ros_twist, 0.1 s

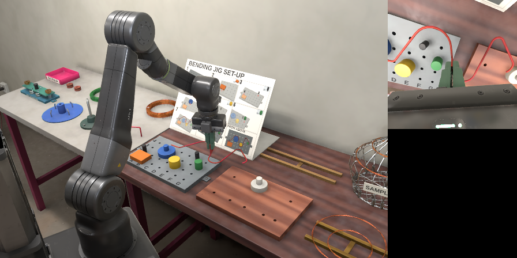R 513 194 108, 0 0 -100, 69 -72 1, 2. Base. Camera -47 -874 881, 37 78 -50, 88 -46 -8

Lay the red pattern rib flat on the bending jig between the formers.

twist: {linear: {x: -0.155, y: 0.178, z: -0.003}, angular: {x: 0.04, y: 0.02, z: -0.09}}
gripper: {position: 0.000}
cmd_vel: {linear: {x: 0.000, y: 0.000}, angular: {z: 0.00}}
